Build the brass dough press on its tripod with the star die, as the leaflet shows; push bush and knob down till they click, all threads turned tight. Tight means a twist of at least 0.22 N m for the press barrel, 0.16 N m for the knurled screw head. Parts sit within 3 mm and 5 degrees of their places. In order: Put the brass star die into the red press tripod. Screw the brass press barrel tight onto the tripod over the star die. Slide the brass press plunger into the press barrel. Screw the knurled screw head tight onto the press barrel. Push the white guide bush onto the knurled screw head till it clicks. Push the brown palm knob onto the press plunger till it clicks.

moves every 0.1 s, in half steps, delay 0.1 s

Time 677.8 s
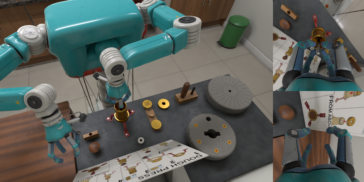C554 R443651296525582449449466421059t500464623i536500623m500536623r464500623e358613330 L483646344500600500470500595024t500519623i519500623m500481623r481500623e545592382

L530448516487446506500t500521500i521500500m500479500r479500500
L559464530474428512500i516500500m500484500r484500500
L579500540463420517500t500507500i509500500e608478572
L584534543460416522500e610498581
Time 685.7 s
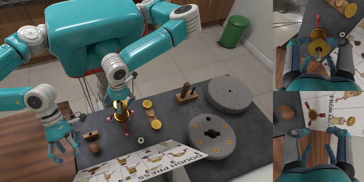C554 R442651296525582449449466421059t500464623i536500623m500536623r464500623e358613330 L484652344500600500600500502054t500534623i533500622m500467623r466500623e543584384

L503504502500570500500i477502491m497524491r526502490
L503500502501602498500i477502492m497524491r526502491
L502500501500612500500i477502492m497525491r526502491
L502500501500614500500i477502492m497525491r525502491
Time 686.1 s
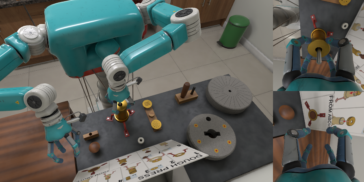C554 R442651296525582449449466421059t500464623i536500623m500536623r464500623e358613330 L484653344500600500587500450054t500533622i533500622m500466623r466500623e545588383

L502500501500614500500i477502492m497525491r525502491
L502500501500614500500i477502492m497525491r525502491
L502500501500614500500i477502492m497525491r525502491
L502500501500616500500i477502492m497525491r525502491
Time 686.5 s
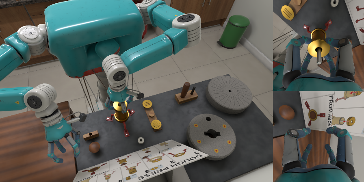C554 R442651296525582449449466421059t500464623i536500623m500536623r464500623e358613330 L484653344500600499520499402054t500533622i533500622m500466623r466500623e546592382

L502500501501614498500i477502492m497525491r525502491
L502500501501614498500i477502492m497525491r525502491
L502500501500614500500i477502492m497525491r525502491
L502500501500614500500i477502492m497525491r525502491
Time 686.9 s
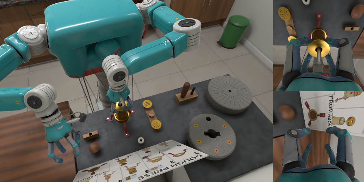C554 R442651296525582449449466421059t500464623i536500623m500536623r464500623e358613330 L484653344500600500439500421054t500533622i533500623m500467623r466500623e547596382

L502500501501614498500i477502492m497525491r525502491
L502500501501614498500i477502492m497525491r525502491e501510498
L502500501500614500500i477502492m497525491r525502491
L502500501500614500500i477502492m497525491r525502491
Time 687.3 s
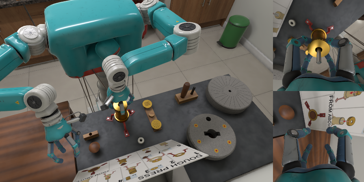C554 R442651296525582449449466421059t500464623i536500623m500536623r464500623e358613330 L484653344500600500400500493054t500533622i533500623m500467623r466500623e547598381

L502500501499612497500i477502492m497525491r525502491
L502500501499612497500i477502492m497525491r525502491
L502500501500614500500i477502492m496524491r525502491
L502500501500614500500i477502492m496525491r525502491
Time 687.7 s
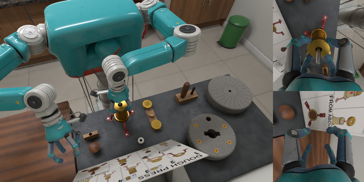C554 R442651296525582449449466421059t500464623i536500623m500536623r464500623e358613330 L484653344500600500429500570054t500533622i533500623m500467623r466500623e547601381

L502500501498614499500i477502492m496524491r525502491
L501500503498614499500i476502491m497524491r525502491
L502500501501614498500i476502491m497524491r525502491
L502500501501614498500i476502491m497525491r525502491
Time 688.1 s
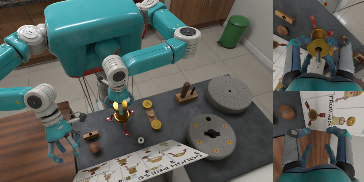C554 R442651296525582449449466421059t500464623i536500623m500536623r464500623e358613330 L484653344499600500506500600054t500533622i533500623m500467623r466500623e547603380

L501500503498614499500i476502491m497524491r525502491
L501500503498588499500i476502491m497525491r525502491
L502500501500544500500i476502491m497525491r525502491
Li476502491m497525491r525502491
